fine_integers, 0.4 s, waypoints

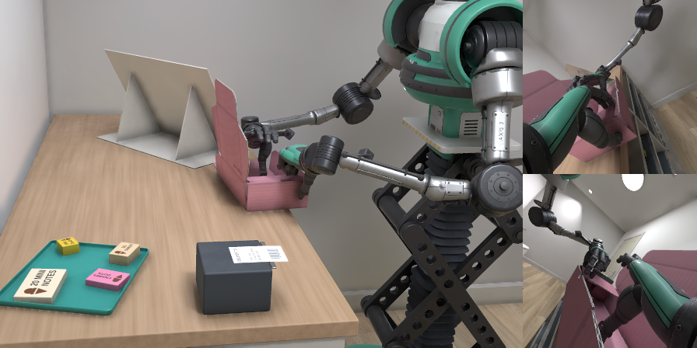R 431 -11 928, -2 81 -59, -2 59 81, 96, tips 13 -34 107, 21 130 107, 4 130 108, -13 131 104, -31 125 83. L 376 80 917, 10 -47 -88, -17 86 -48, 58, tips 15 -11 124, 24 -84 125, 6 -84 126, -10 -41 61, -22 -40 55. Base. Camera 652 1472 1403, -13 -94 -31, -99 12 5
43105,-1107,92762,483,-27950,-14149,9600,1297,-3385,10708,2116,12984,10684,394,13043,10801,-1264,13104,10388,-3080,12543,8277,37629,8027,91725,-2906,29764,-7583,5774,1478,-1097,12443,2386,-8352,12549,622,-8389,12559,-1011,-4110,6092,-2155,-3982,5539,0,0,0

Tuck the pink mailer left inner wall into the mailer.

42937,-899,91713,346,-27482,-14639,9600,1889,-4078,10183,2110,12985,10680,386,13059,10793,-1261,13146,10457,-3081,12485,8330,37566,8106,92441,-2934,29800,-7512,4207,1477,-1482,12448,2388,-8228,12551,626,-8116,12493,-1026,-4130,6043,-2112,-4075,5384,4,10,3
